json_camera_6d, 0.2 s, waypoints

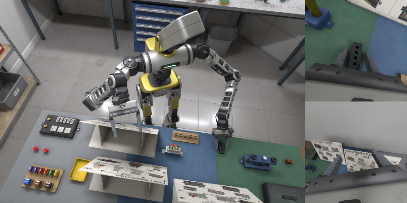R -98 122 803, 20 98 5, -97 20 -16, 89. L 436 289 1275, 1 98 19, -100 2 -5, 53. Base. Camera 1229, 3 -55 -84
{"right": {"position": [-0.098, 0.122, 0.803], "rotation": [0.172, 0.019, -0.985, -0.965, 0.203, -0.165], "gripper": 0.089}, "left": {"position": [0.436, 0.289, 1.275], "rotation": [0.054, 0.189, -0.981, -0.998, 0.021, -0.051], "gripper": 0.053}, "base": [0.000, 0.000, 0.000]}

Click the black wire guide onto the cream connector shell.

{"right": {"position": [-0.097, 0.123, 0.803], "rotation": [0.170, 0.013, -0.985, -0.965, 0.205, -0.164], "gripper": 0.089}, "left": {"position": [0.436, 0.288, 1.274], "rotation": [0.055, 0.189, -0.980, -0.998, 0.025, -0.051], "gripper": 0.002}, "base": [0.001, 0.000, 0.000]}
